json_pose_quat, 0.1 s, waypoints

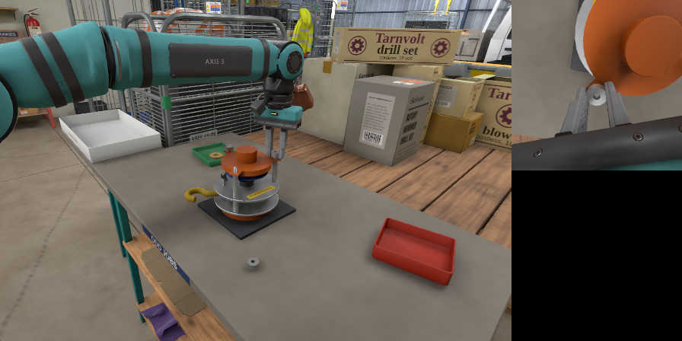R 777 -34 166, 0 0 -100, -41 91 0, 22. Base. Camera 260 -521 454, 61 66 -43, 74 -67 2
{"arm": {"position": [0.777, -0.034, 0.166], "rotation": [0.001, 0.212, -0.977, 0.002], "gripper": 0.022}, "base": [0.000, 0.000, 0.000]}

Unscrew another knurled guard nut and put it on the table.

{"arm": {"position": [0.777, -0.034, 0.168], "rotation": [0.001, 0.551, -0.835, 0.002], "gripper": 0.013}}
